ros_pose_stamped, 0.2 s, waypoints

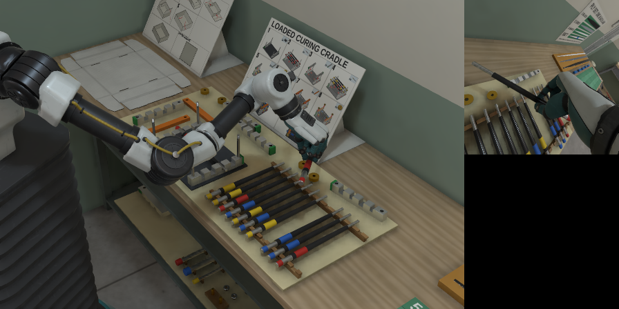R 430 -660 164, -1 1 -100, 19 -98 -1, 3, tips 15 34 124, 16 59 126, 7 45 63, -11 42 56, -22 42 51. Base. Camera -809 -1145 1138, 70 40 -59, 50 -87 0
pose: {position: {x: 0.4296, y: -0.6603, z: 0.1645}, orientation: {x: -0.996, y: -0.093, z: 0.002, w: 0.003}}
gripper: {position: 0.0028}
thumb: {thumb_x: 0.0150, thumb_y: 0.0341, thumb_z: 0.1239}
index: {index_x: 0.0158, index_y: 0.0587, index_z: 0.1257}
middle: {middle_x: 0.0068, middle_y: 0.0451, middle_z: 0.0626}
ring: {ring_x: -0.0105, ring_y: 0.0423, ring_z: 0.0561}
little: {little_x: -0.0220, little_y: 0.0417, little_z: 0.0511}
base: {forward: 0.0000, left: 0.0000, turn_left: 0.000}

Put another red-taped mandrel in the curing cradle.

pose: {position: {x: 0.4855, y: -0.5739, z: 0.1676}, orientation: {x: -0.969, y: -0.249, z: 0.001, w: 0.003}}
gripper: {position: 0.0000}
thumb: {thumb_x: 0.0160, thumb_y: 0.0444, thumb_z: 0.1207}
index: {index_x: 0.0178, index_y: 0.0463, index_z: 0.1215}
middle: {middle_x: 0.0068, middle_y: 0.0451, middle_z: 0.0625}
ring: {ring_x: -0.0098, ring_y: 0.0418, ring_z: 0.0563}
little: {little_x: -0.0212, little_y: 0.0407, little_z: 0.0518}
base: {forward: -0.0004, left: 0.0004, turn_left: 0.001}
